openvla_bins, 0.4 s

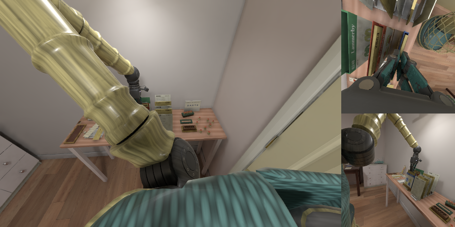R -222 -40 790, 2 84 55, 7 55 -84, 5. Head -85 41. Camera 714, 0 -75 -66

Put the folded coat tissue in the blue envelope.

128 127 128 127 128 128 40 128 128
